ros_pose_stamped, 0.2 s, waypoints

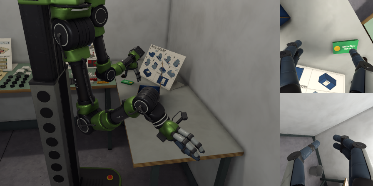R 515 -537 1120, 68 -67 -29, -13 -50 86, 33, tips 0 -26 146, 12 25 147, -12 25 146. L 300 597 889, 5 4 -100, -76 65 -1, 122, tips 0 70 146, 12 -69 147, -12 -68 146. Base. Camera 310 -1077 1613, 3 89 -46, 100 -2 4
right_pose: {position: {x: 0.5150, y: -0.5374, z: 1.1195}, orientation: {x: 0.792, y: 0.133, z: 0.348, w: 0.483}}
right_gripper: {position: 0.0333}
right_thumb: {thumb_x: 0.0000, thumb_y: -0.0256, thumb_z: 0.1457}
right_index: {index_x: 0.0115, index_y: 0.0251, index_z: 0.1466}
right_middle: {middle_x: -0.0115, middle_y: 0.0246, middle_z: 0.1465}
left_pose: {position: {x: 0.3005, y: 0.5965, z: 0.8885}, orientation: {x: -0.420, y: 0.907, z: 0.008, w: 0.034}}
left_gripper: {position: 0.1217}
left_thumb: {thumb_x: 0.0000, thumb_y: 0.0700, thumb_z: 0.1455}
left_index: {index_x: 0.0115, index_y: -0.0693, index_z: 0.1466}
left_middle: {middle_x: -0.0115, middle_y: -0.0684, middle_z: 0.1464}
base: {forward: 0.0000, left: 0.0000, turn_left: 0.000}

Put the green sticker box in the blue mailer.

right_pose: {position: {x: 0.5150, y: -0.5373, z: 1.1195}, orientation: {x: 0.792, y: 0.133, z: 0.347, w: 0.484}}
right_gripper: {position: 0.0335}
right_thumb: {thumb_x: 0.0000, thumb_y: -0.0259, thumb_z: 0.1457}
right_index: {index_x: 0.0115, index_y: 0.0255, index_z: 0.1467}
right_middle: {middle_x: -0.0115, middle_y: 0.0249, middle_z: 0.1465}
left_pose: {position: {x: 0.2722, y: 0.6528, z: 0.8609}, orientation: {x: -0.497, y: 0.867, z: 0.009, w: 0.011}}
left_gripper: {position: 0.1219}
left_thumb: {thumb_x: 0.0000, thumb_y: 0.0693, thumb_z: 0.1454}
left_index: {index_x: 0.0115, index_y: -0.0689, index_z: 0.1463}
left_middle: {middle_x: -0.0115, middle_y: -0.0687, middle_z: 0.1464}
base: {forward: 0.0001, left: -0.0002, turn_left: 0.000}
